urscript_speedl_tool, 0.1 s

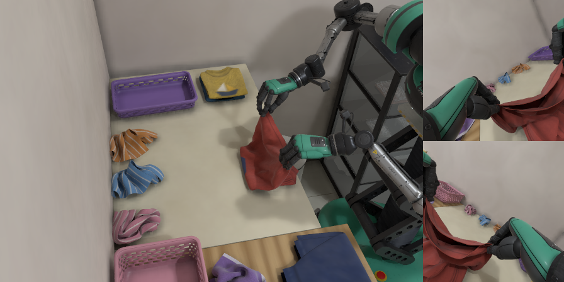R 175 861 1024, -43 85 -29, -81 -51 -29, 0, tips 14 38 126, 20 52 126, 3 51 127, -13 47 122, -28 49 109. L 214 857 816, -51 85 13, 86 51 3, 0, tips 14 -39 125, 20 -51 126, 4 -51 126, -12 -47 122, -27 -49 109. Base. Camera 1772, 0 69 72, 100 0 0

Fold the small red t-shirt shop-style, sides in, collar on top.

speedl(in_tool([-0.014, 0.014, -0.007, 0.22, 0.03, 0.04]), a=5) # right
rq_move(254) # right
set_thumb([0.000, 0.000, 0.000]) # right
set_index([0.000, 0.000, 0.000]) # right
set_middle([0.000, 0.000, 0.000]) # right
set_ring([0.000, 0.000, 0.000]) # right
set_little([0.000, 0.000, 0.000]) # right
speedl(in_tool([-0.003, -0.014, -0.005, -0.17, 0.03, -0.04]), a=5) # left
rq_move(255) # left
set_thumb([0.000, 0.000, 0.000]) # left
set_index([0.000, 0.000, 0.000]) # left
set_middle([0.000, 0.000, 0.000]) # left
set_ring([0.000, 0.000, 0.000]) # left
set_little([0.000, 0.000, 0.000]) # left
set_base([0.000, 0.000, 0.00])
